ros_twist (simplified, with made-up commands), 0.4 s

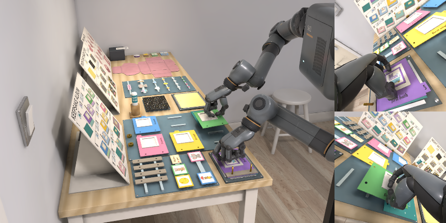R 417 -206 54, 3 1 -100, 100 7 3, 0, tips 17 36 108, 25 54 110, 6 45 64, -14 43 56. L 380 63 13, 0 0 -100, -92 -39 0, 18, tips 17 -22 107, 26 -70 109, 6 -44 74, -13 -40 66. Base. Camera 515 1028 649, 7 -90 -42, -100 -6 -3

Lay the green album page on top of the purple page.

right_twist: {linear: {x: 0.000, y: 0.000, z: 0.000}, angular: {x: 0.00, y: 0.00, z: 0.00}}
right_gripper: {position: 0.000}
right_thumb: {thumb_x: 0.000, thumb_y: 0.000, thumb_z: 0.000}
right_index: {index_x: 0.000, index_y: 0.000, index_z: 0.000}
right_middle: {middle_x: 0.000, middle_y: 0.000, middle_z: 0.000}
right_ring: {ring_x: 0.000, ring_y: 0.000, ring_z: 0.000}
left_twist: {linear: {x: 0.000, y: 0.000, z: 0.000}, angular: {x: 0.00, y: 0.00, z: 0.00}}
left_gripper: {position: 0.012}
left_thumb: {thumb_x: 0.000, thumb_y: -0.019, thumb_z: 0.000}
left_index: {index_x: -0.001, index_y: 0.014, index_z: -0.001}
left_middle: {middle_x: 0.000, middle_y: -0.003, middle_z: 0.002}
left_ring: {ring_x: 0.000, ring_y: 0.000, ring_z: 0.000}
cmd_vel: {linear: {x: 0.000, y: 0.000}, angular: {z: 0.000}}
